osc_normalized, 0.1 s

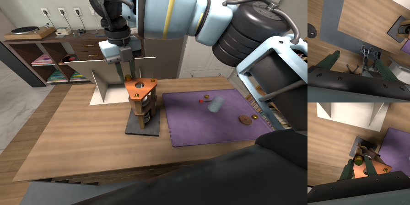R 537 -10 272, 0 0 -100, 29 -96 -1, 33. L 330 300 383, 0 0 -100, 0 -100 0, 110. Base. Camera 197 -20 503, 62 -17 -76, -26 -97 0

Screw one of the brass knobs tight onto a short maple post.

[0.000, 0.000, 0.000, 0.001, 0.002, 0.144, 0.70, 0.000, 0.000, 0.000, 0.000, 0.000, 0.000, -1.00, 0.000, 0.000, 0.000]
